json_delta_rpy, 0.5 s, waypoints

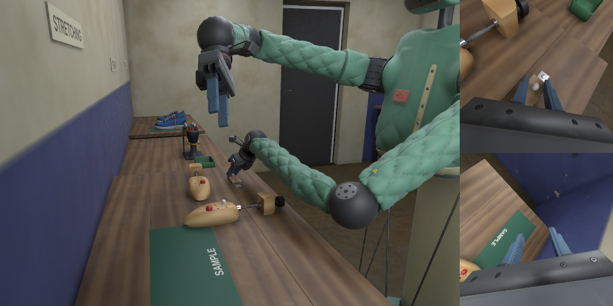R 867 170 369, 17 60 -78, 51 62 59, 50. L 635 -416 30, 26 -59 -77, -91 -40 0, 29. Base. Camera 1052 786 460, -31 -91 -26, -95 32 -1

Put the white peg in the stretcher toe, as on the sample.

{"right": {"position": {"x": -0.1, "y": 0.0, "z": 0.0}}, "left": {"position": {"x": -0.2, "y": 1.0, "z": 1.3}, "rotation": {"roll": 0.0, "pitch": -0.1, "yaw": 0.0}, "grip": 0.00}}
